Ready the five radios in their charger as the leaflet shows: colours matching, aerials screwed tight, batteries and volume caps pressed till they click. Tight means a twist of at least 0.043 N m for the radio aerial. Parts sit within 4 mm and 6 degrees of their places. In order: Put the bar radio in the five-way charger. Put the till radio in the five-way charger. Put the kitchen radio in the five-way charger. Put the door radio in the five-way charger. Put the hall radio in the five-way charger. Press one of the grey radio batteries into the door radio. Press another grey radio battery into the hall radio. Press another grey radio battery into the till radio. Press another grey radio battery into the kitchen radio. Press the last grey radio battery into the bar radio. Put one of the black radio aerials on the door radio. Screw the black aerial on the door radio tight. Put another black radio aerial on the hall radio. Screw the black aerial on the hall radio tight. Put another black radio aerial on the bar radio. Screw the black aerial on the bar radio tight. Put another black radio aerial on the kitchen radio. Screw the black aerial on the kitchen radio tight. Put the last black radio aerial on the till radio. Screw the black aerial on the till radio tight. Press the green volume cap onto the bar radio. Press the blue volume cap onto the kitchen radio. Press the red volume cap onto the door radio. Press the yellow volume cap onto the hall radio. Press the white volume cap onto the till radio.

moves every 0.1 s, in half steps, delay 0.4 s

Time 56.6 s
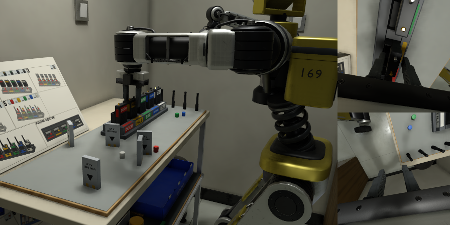C517 R547537560500600500409500541036e617499571 L468570508499600500594501465036e477511436

L499480491500500500527
L498460478
L496452454e477470451
Re498496499 L495458428e473472428
L491466407e472476409
L493476397e477486396
L493488391
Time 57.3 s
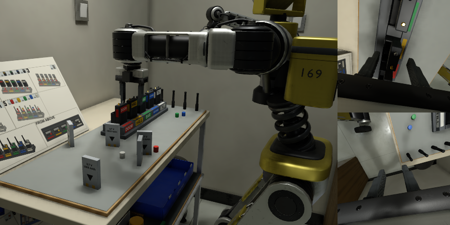C517 R547537560500600500409500541036e617499571 L468564505499600500594501465063e475507431

L492498388
L490508388499500497500
L492512388
L492512388
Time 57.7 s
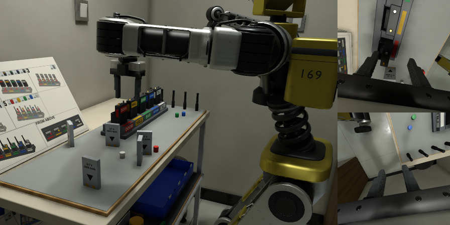C517 R547537560500600500409500541036e617499571 L466558485499600501594502465063e469504409

L492512388
L490512388
L490512388498498499500
L491512390
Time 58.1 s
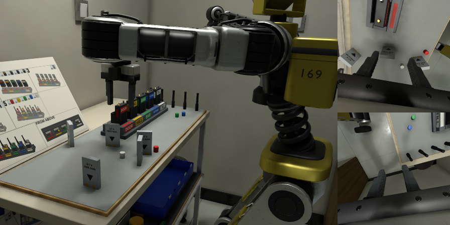C517 R547537560500600500409500541036e617499571 L465559464499600501594501465063e470505391

L491512390
L491512390
L491512390
L492510401
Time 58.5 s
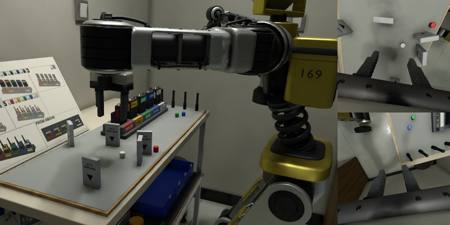C517 R547537560500600500409500541036e617499571 L462561440499600501594501466063e477507369

L493512414
L494520440
L497526463
L500518483
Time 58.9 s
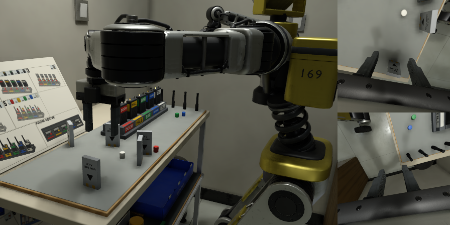C517 R547537560500600500409500541036e617499571 L461564416499600500594501466063e490508350

L500506494
hold
hold
L500522500501510498500
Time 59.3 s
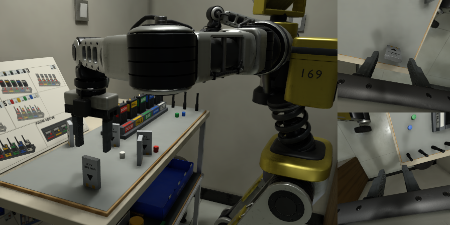C517 R547537560500600500409500541036e617499571 L459568402500600500594500466063e500508342

L500542500501520498500
L500550500500516500500
L500544500
L500528500
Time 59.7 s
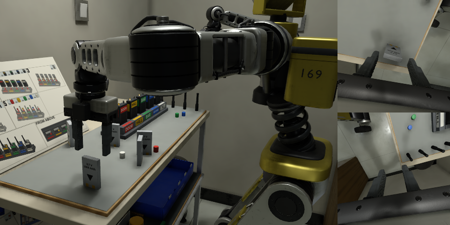C517 R547537560500600500409500541036e617499571 L459569401500600500594500466063e500508342

hold
hold
L500498500500500500460
L500498500500500500460
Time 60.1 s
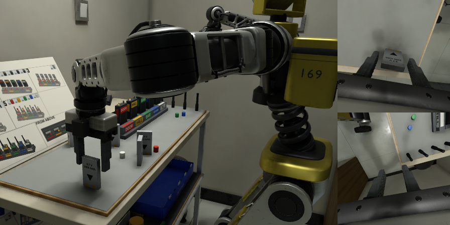C517 R547537560500600500409500541036e617499571 L459579401500600500590500457063e499509343

L500500500500500500460
L500500500500500500490
L500500500500500500490
L500500500500500500490
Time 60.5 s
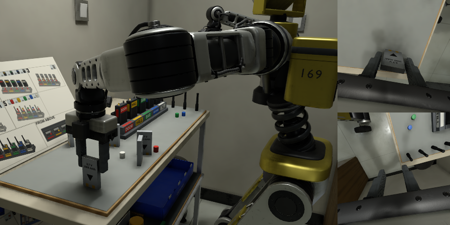C517 R547537560500600500409500541036e617499571 L459579401500600500590500457044e499510343

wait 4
L499482521500490500500
L496464545500476500500
L494456574500462500500e451494541
L495458594500450500500e436492557
L495458607500444500500e431490573
L494458609500442500500
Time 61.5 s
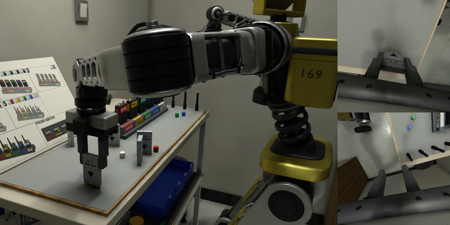C517 R547537560500600500409500541036e617499571 L459577404500600500593500462044e498510343

L493456611500442500500
L493456611500442500500
L493456611502442501500
L494456609502442501500
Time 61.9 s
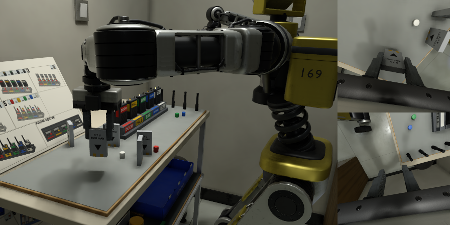C517 R547537560500600500409500541036e617499571 L458567425500600500600500498044e486508355

L494456609500442500500
L493458611500442500500
L493458611502440501500
L494460609502442501500e498468610
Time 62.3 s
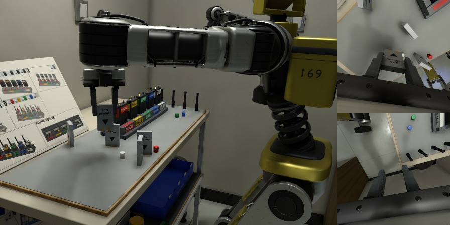C517 R547537560500600500409500541036e617499571 L457557451500600500589500545044e472505381

L494470602499446502500e506474605
L495488594499450502500
L496512569502462501500
L497530544502476501500
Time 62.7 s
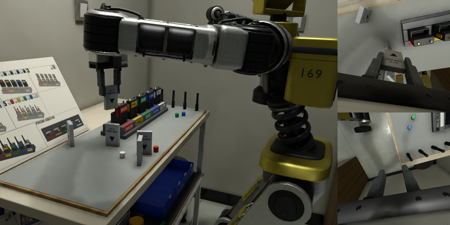C517 R547537560500600500409500541036e617499571 L456549472501600500566499575044e469502399

L497544520502488501500
L499548508
L500532500
hold
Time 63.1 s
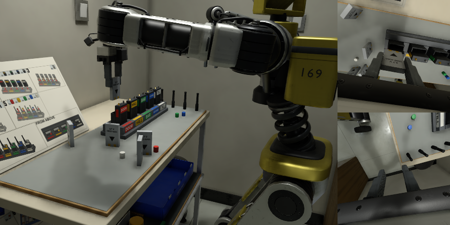C517 R547537561500600500409500541036e617499571 L455548490500600500538500592044e471499419

hold
L500500500
hold
L503504499
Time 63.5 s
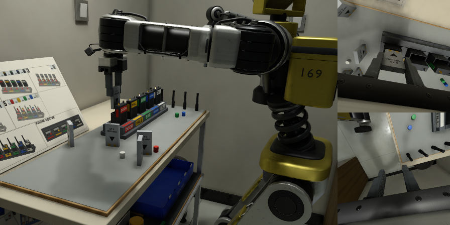C517 R547537560500600500409500541036e617499571 L455555492500600501535499594044e472503421

L508506496
L508508496
L505508498
L503510499
L500510500
L500510500498500499500
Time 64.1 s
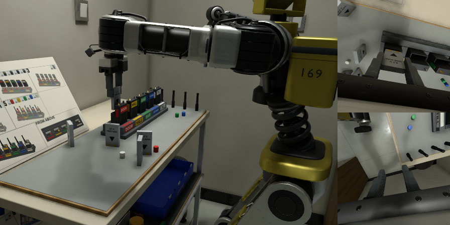C517 R547537560500600500409500541036e617499571 L456556492500600501535499594044e471503421

L500512500
L500512500
L500512500
L500512500
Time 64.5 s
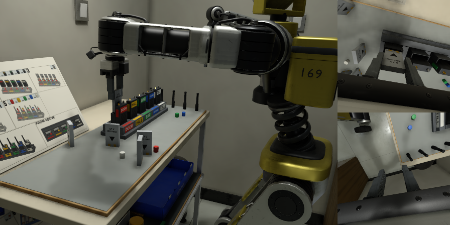C517 R547537560500600500409500541036e617499571 L456558491500600501535499594044e471504420

L500512500
L500510500
L500512500
L500514500
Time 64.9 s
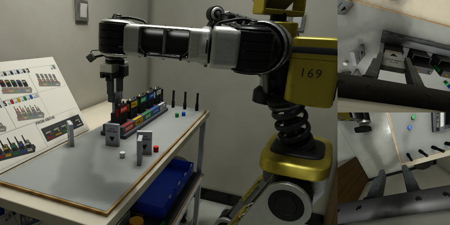C517 R547537560500600500409500541036e617499571 L456561491500600500535500594044e471505421

L500518500
L501516498
L501516498
L500520500
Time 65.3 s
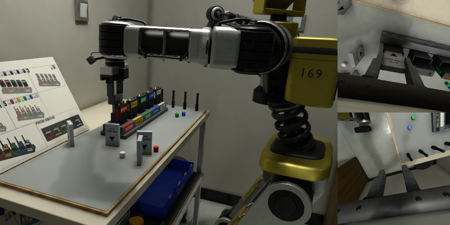C517 R547537560500600500409500541036e617499571 L456563491500600500535500594044e471506421

L500524500
L501526498
L501524498
L500522500
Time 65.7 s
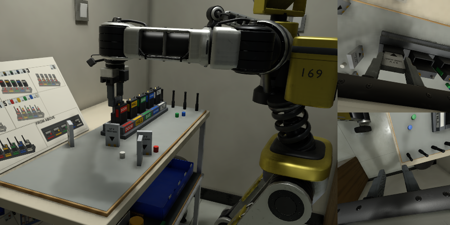C517 R548537560500600500409500541036e617499571 L456564491500600500535500594044e471507421

L500522500
L500518500
hold
L501516498
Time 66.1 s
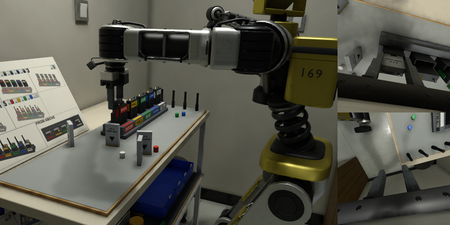C517 R548537560500600500409500541036e617499571 L456567491500600500535500594044e471509421

L501510498
L501506498
L500502500
L500500500
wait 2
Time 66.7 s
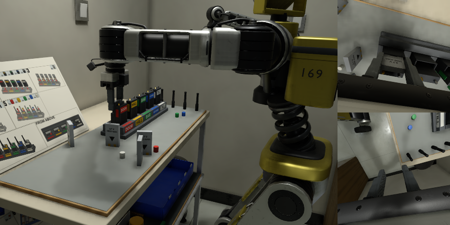C517 R547537560500600500409500541036e617499571 L456568491500600500535500594044e471509421

L501500498500500500510
hold
hold
hold
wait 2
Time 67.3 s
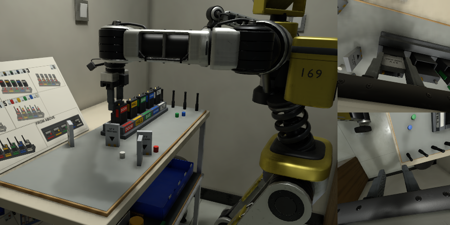C517 R547537560500600500409500541036e617499571 L456568491500600500535500594054e471509421

L499474502500500500509
L498448499500498500500
L495442496500496500500
L488454487500490500500
L474476473500480500500
L458498459500468500500
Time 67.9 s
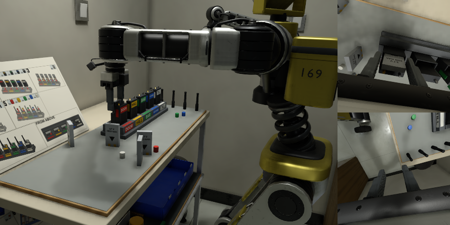C517 R547537560500600500409500541036e617499571 L456566491500600500535500594059e471508421

L440516442500456500500
L430524429500446500500
L426526424500442500500
L424526423500440500500
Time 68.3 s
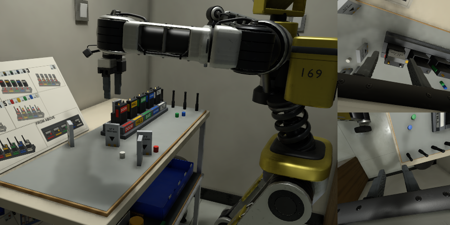C517 R547537560500600500409500541036e617499571 L453556488500600500527500596063e471503418

L430526429500446500500
L439524439500454500500
L456528456500466500500
L474532473498480499500
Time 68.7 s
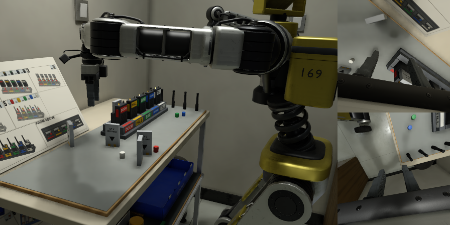C517 R547537560500600500409500541036e617499571 L439560474500600500490500599063e469505409

L489520490497492501500
L496506499499498502500
hold
L500500500
